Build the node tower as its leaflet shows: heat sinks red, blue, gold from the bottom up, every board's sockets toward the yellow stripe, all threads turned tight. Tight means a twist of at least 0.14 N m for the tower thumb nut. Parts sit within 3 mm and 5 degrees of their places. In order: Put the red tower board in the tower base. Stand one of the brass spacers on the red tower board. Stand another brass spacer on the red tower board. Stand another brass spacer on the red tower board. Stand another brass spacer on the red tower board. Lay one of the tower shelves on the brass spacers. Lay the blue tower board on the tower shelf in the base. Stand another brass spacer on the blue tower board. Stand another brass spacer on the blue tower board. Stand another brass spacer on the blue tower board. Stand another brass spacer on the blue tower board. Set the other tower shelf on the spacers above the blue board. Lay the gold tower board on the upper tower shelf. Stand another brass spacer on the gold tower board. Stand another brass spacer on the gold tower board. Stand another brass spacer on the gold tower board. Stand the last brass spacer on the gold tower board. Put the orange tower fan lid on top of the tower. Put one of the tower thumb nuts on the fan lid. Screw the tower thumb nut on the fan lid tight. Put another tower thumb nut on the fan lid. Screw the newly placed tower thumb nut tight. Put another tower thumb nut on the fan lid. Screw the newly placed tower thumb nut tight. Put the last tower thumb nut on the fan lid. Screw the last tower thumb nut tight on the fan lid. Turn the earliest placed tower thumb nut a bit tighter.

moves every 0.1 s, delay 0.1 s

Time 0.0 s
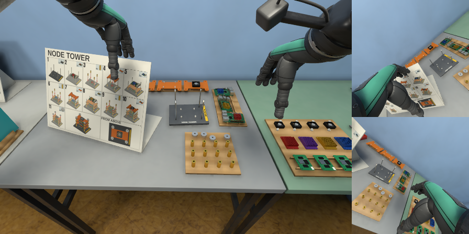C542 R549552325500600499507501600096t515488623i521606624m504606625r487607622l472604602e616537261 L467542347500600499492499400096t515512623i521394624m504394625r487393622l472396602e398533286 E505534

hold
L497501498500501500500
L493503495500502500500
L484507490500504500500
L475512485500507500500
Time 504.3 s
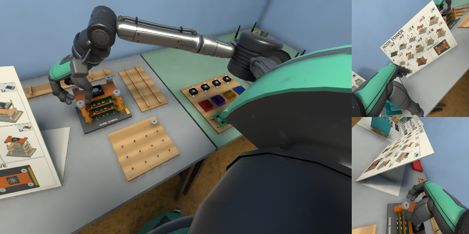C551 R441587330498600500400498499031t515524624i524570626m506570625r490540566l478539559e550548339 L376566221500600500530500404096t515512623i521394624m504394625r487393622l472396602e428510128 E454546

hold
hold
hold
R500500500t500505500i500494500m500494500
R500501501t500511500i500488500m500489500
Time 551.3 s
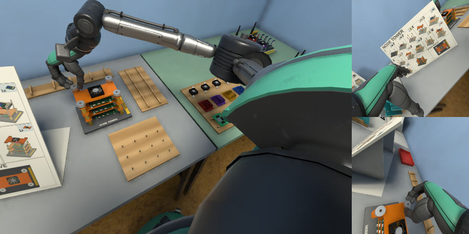C551 R431588346499600500400499502018t515530624i524564625m506563624r490541556l478542551e539550339 L376566221500600500530500405096t515512623i521394624m504394625r487393622l472396602e428510128 E454546

R500499501499448500500i500503500m500503500l500500501
R500500501500448501500t500497500i500503500m500503500r500500503l501498503
R499502500500447501500r500499503l501497504
R499503500500448500500r500499507l500499503
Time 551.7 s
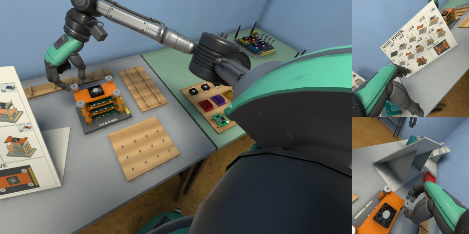C551 R431588347499600498426498433024t515527624i524567625m506566624r490541558l478541553e526550337 L376566221500600500530500404096t515512623i521394624m504394625r487393622l472396602e428510128 E454546

R499503499500452500500m500501501l500499502
R499503499500460500500t500499501l500500502
R500503500500468499500r500500502
R501501500501482499500r500500502l500500502
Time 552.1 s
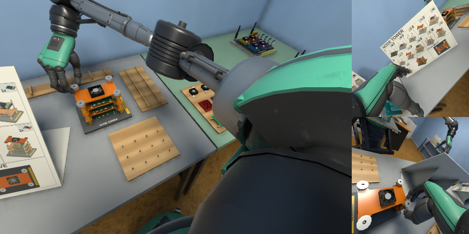C551 R430589347499600497482496402027t515526624i524568625m506568625r490540564l478540556e503544330 L376566221500600500530500405096t515512623i521394624m504394625r487393622l472396602e428510128 E454546

hold
Rl500500502
hold
hold
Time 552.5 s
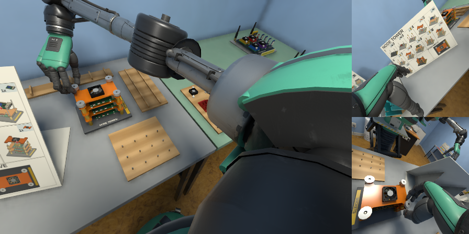C551 R430589347500600497492497400027t515526625i524568625m506568625r490540566l478540558e495540325 L376566221500600500530500404096t515512623i521394624m504394625r487393622l472396602e428510128 E454546

Rl501500501
hold
R500500500
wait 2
R500500500t500502500m500499500
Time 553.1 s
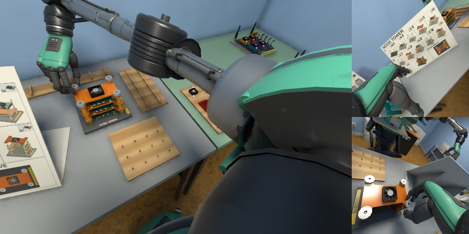C551 R430589347500600498491498400027t515526625i524568625m506568625r490540566l479540559e495540325 L376566221500600500530500404096t515512623i521394624m504394625r487393622l472396602e428510128 E454546

Rt500506500i500496500m500495500
Rm500495500
Ri500496500m500495500
R501500500500503500500t501502499i499500500m500499499
R501500500500514500500t501506498i499499500m500498499r500501499l500500499
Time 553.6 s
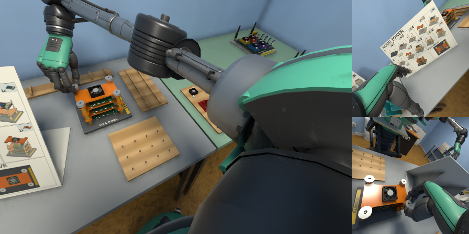C551 R430589347500600498491498400018t515531625i524564625m506562625r490540566l479540559e495540325 L376566221500600500530500404096t515512623i521394624m504394625r487393622l472396602e428510128 E454546

R501500501500527500500r500500497l500500497e543517524
R502499501500539500500t501507498i500498499m500498499
R502499499500547500500t501507498i500497499m500497499r500500497
R502499499500552500500t502508498i500496499m500496499r500500497l501501498
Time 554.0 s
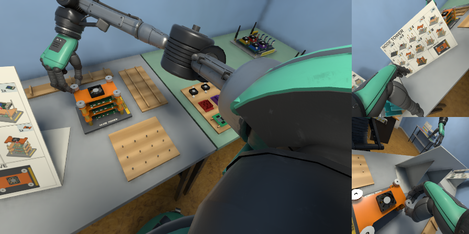C551 R430590347500600498449499414016t514533624i523564625m506562625r490540563l479540556e510546333 L376566221501600500530500404096t515512623i521394624m504394625r487393622l472396602e428510128 E454546

R501499499500553501500t502509498i499495499l501501498e557508511
R501498498500552501500t503509498r500500497l501501498
R500499498500550501500t503510497m500496498l500500498
R500499498500549501500t503509497r500501497l500500498e524502501
